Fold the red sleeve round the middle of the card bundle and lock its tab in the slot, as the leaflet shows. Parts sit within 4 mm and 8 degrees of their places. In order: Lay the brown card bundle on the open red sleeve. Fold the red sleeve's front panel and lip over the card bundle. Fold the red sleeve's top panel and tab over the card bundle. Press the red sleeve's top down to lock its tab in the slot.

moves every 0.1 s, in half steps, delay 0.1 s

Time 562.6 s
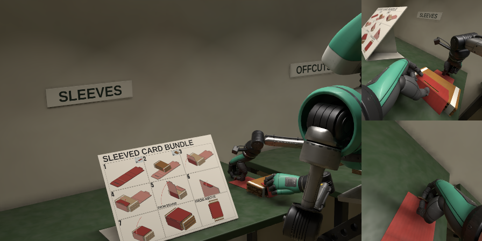C511 R552661714501600500441500581000t518538602i519556604m506544568r490540561l479540555e650614678 L579648666474549583595528513023t516479625i515427625m506456574r490460566l479461559e578638555

R500504503t500501501i500497500m500500497r500501497l500500498
Rt500503500i500494499m500500497
Rt500505500m500501498l500501499
Rr499501499l500501499 Lt497499500
Rt500502500m500501499r499501499
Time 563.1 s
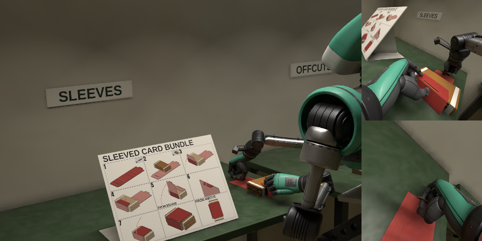C511 R552661714501600500441500581000t518539603i519556606m506544564r491541557l479540552e650614679 L579648666474549584595528513023t516479625i515427625m506456574r490460566l479461559e578638554

Rt500502500i501496499l500501499
Ri501495498r500501499
R499502502t500503499 Lt498499499
R500490500506500505500i501494498r500501499
R502472497516498512500
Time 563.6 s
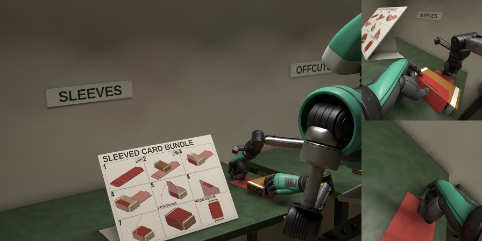C511 R552661715501600500441500581000t518540604i519555606m506545563r490542556l478542551e650614679 L579648667474549583595528513023t515480625i515427625m506456574r490460566l479461559e578638555

R505458494522496517500e543512513 Lt499498500
R507452491525492520500t501504499i501494497
R509458489522490517500
R509468489519492515500 Lt499497500
R507474491516492512500t500503498 Lt500497500
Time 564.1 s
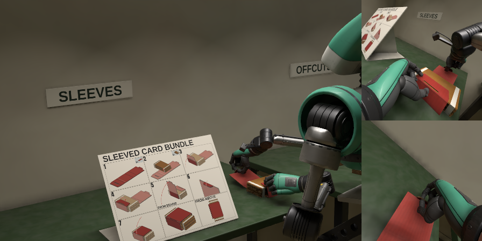C511 R553651713487598517439478576000t518541604i519555608m506545563r490543556l478542551e659617681 L579648667474549583595528513024t514480624i515427625m506456574r490460566l479461559e578638555

R509474489516492512500i501493496
R512466484519490517500
R517456478521486522500
R523454470524482524500
R526456467524482524500e568504504 Lt501497500
